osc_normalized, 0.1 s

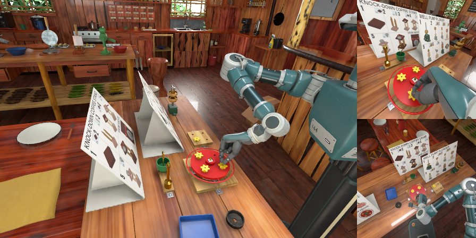R 427 42 96, 28 31 -91, 77 -64 2, 0, tips 15 42 124, 17 53 126, 6 44 68, -10 42 60, -21 40 55. Base. Camera 587 576 593, 3 -85 -52, -100 -6 4

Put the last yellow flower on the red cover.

[0.002, -0.007, 0.031, 0.000, 0.000, 0.000, 1.00, 0.000, -0.027, 0.000, 0.000, 0.025, 0.007, 0.000, 0.000, 0.000, 0.000, 0.000, 0.006, -0.004, -0.004, 0.007, 0.000, 0.000, 0.000]
